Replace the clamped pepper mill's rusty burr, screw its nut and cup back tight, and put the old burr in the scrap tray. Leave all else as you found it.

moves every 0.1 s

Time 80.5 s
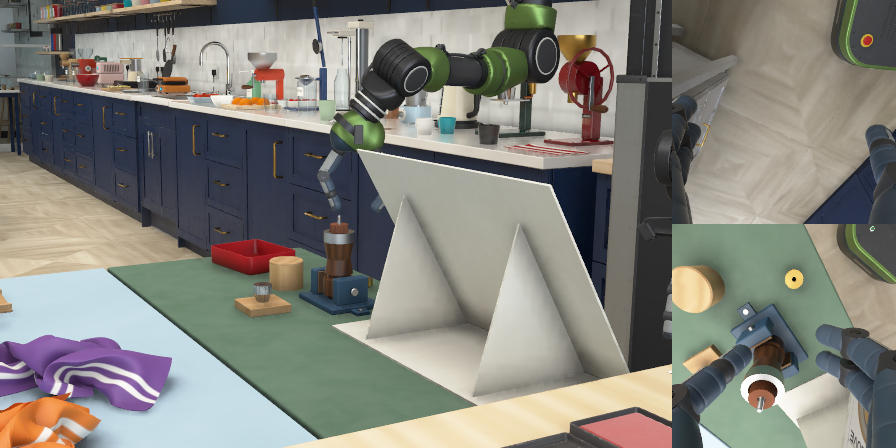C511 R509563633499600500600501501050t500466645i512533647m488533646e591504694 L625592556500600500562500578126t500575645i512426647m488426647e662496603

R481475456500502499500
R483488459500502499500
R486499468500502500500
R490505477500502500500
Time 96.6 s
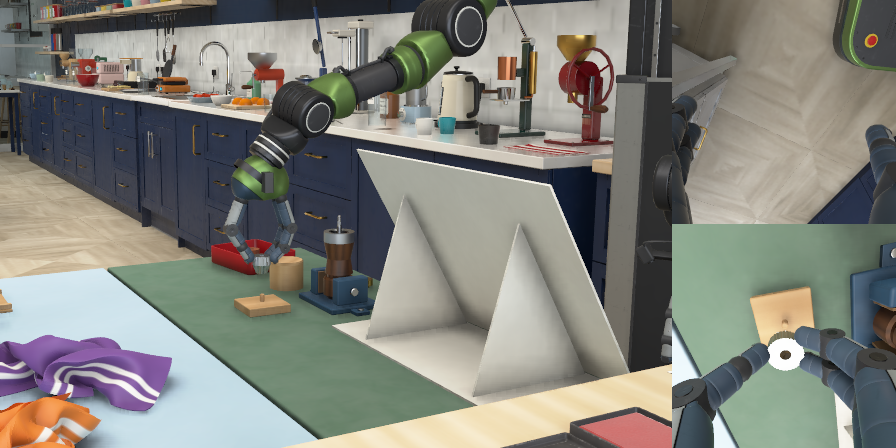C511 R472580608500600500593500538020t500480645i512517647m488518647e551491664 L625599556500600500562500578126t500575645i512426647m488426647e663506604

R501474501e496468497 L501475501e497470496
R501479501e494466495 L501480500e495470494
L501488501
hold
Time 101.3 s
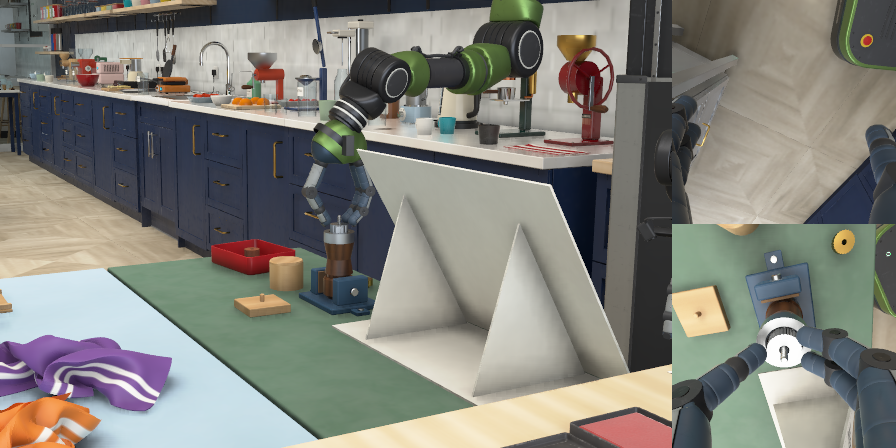C511 R503567618500600500593500538026t500477645i512519646m488521647e581501685 L625592556500600500562500578126t500575645i512426647m488426647e662496603

R504472510500502500500t500490500i500512500m500511500
R509471520500504500500t500492500i500511500
R516483536500507500500t500494500m500507500
R522500548500509500500i500504500
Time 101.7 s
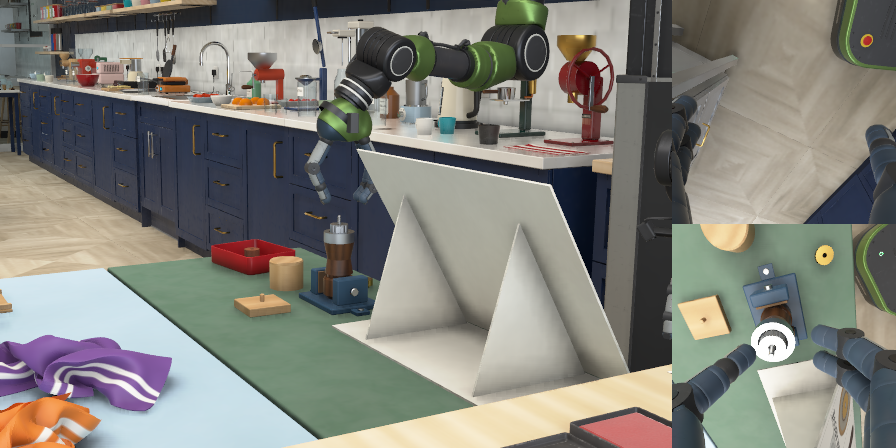C511 R506559625500600500594500533044t500469645i512530647m488531647e585503689 L625592556500600500562500578126t500575645i512426647m488426647e662496603

R523523551500510500500
R521540547500510500500
R517551538500510500500
R513554530500510500500
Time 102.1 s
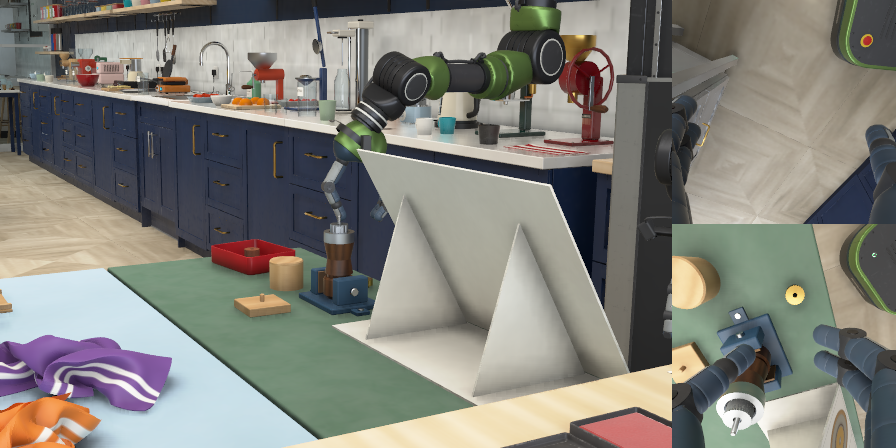C511 R512570638500600500597500523045t500468645i512531647m488531647e595505698 L625592557500600500562500578126t500575645i512426647m488426647e662496603

R510552520500510500500
R507546514500510500500
R504537508500509500500
R502527504500507500500
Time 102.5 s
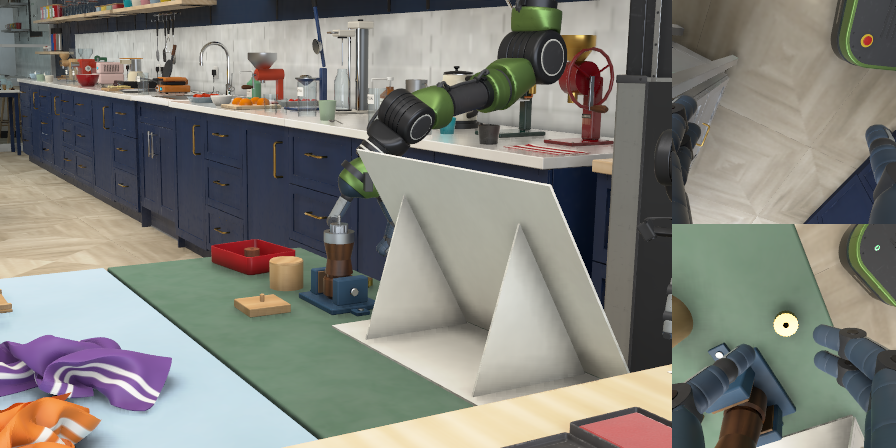C511 R514586644500600500599500512045t500468645i512531647m488531647e595505699 L625592556500600500562500578126t500575645i512426647m488426647e662496603

R502516502500505500500
hold
R501502501
hold
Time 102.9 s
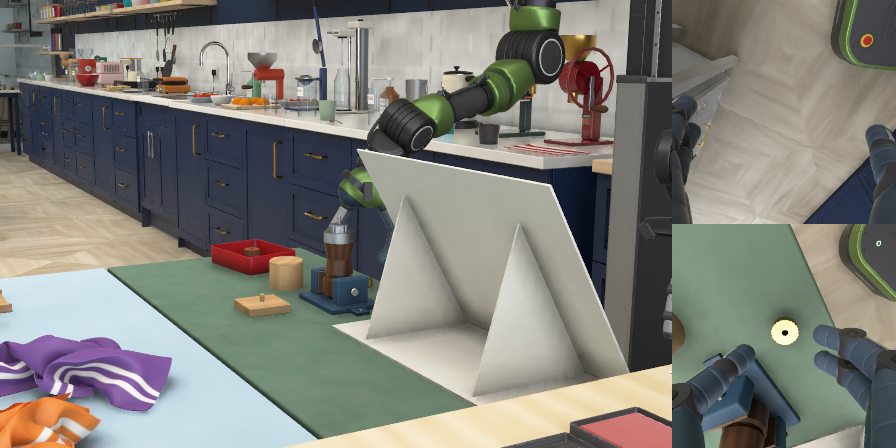C511 R514590644500600500600500508045t500468645i512531647m488531647e594505698 L625592556500600500562500578126t500575645i512426647m488426647e662496603

hold
hold
R501507501t500504500i500495500m500494500
R501515502
R501522502t500504500i500495500m500494500
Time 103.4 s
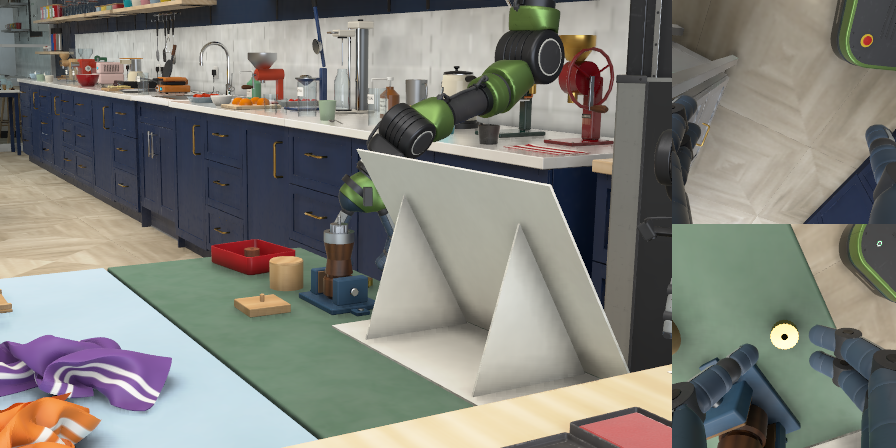C511 R514593644500600500600500508038t500472645i512527647m488527647e594505698 L625592556500600500562500578126t500575645i512426647m488426647e662496603

R500524502t500504500i500495500m500494500
R500519502t500504500i500495500m500494500
R501513502t500504500i500495500m500494500
R500506501t500504500i500495500m500494500
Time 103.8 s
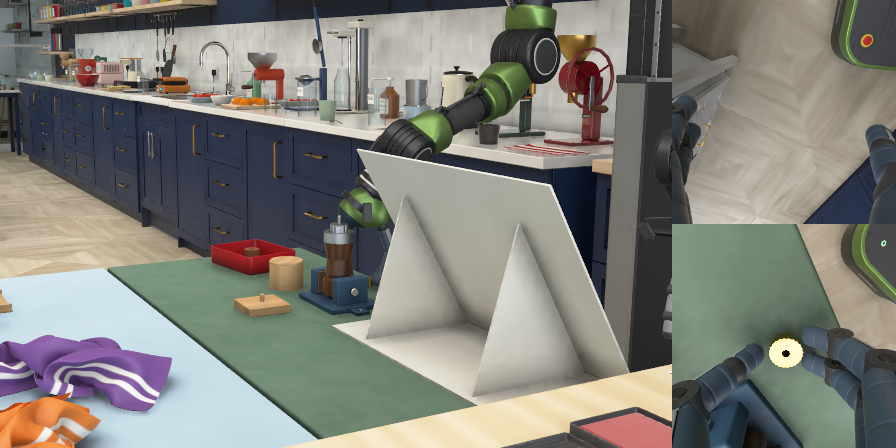C511 R514599645500600500600500508029t500476645i512522647m488521647e592505696 L625592556500600500562500578126t500575645i512426647m488426647e662496603

Rt500504500i500495500m500494500
Rt500504500i500495500m500494499
Rt500504500i500495500m500499499
Rt500499500i500495500
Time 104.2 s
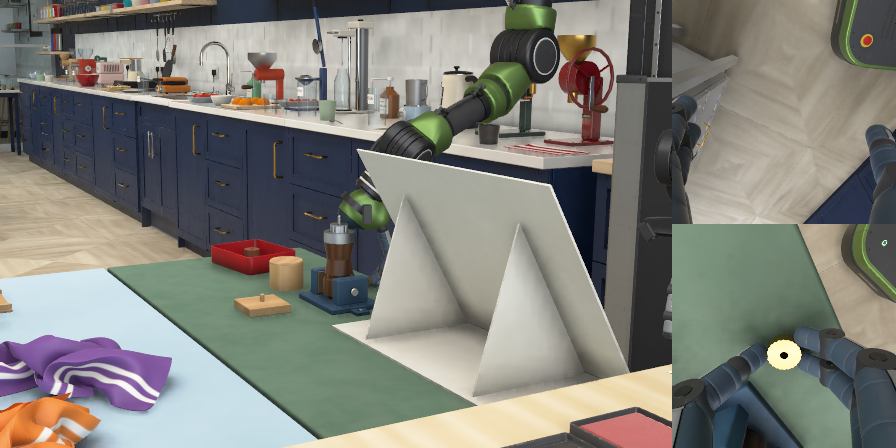C511 R514599645500600500600500508020t500479645i512516647m488517647e591505696 L625592557500600500562500578126t500575645i512426647m488426647e662496603

Ri500495500
Rt500503499i500498499m500497499
Rt500511497i500496498m500493498
hold
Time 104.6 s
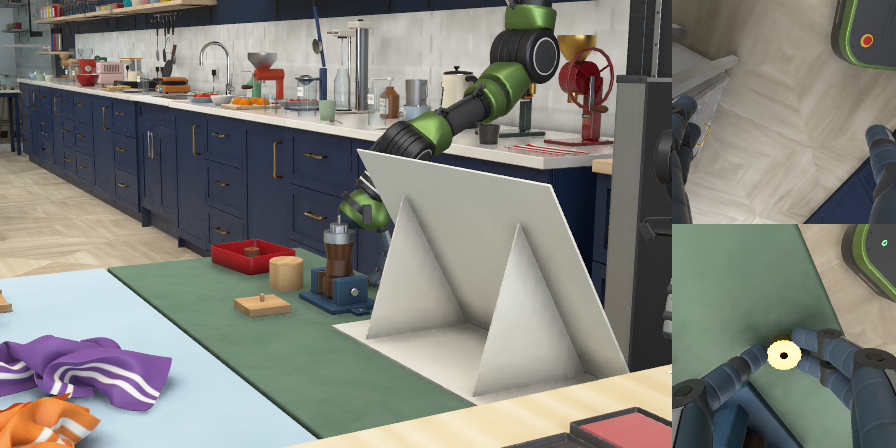C511 R514600645500600500600500508018t500480645i512515647m488517646e591505696 L625592556500600500562500578126t500575645i512426647m488426647e662496603

Rt500510497i500494498m500492498
R501498500t500510496i500492497m500491497
R501496500
R501490500m500490497
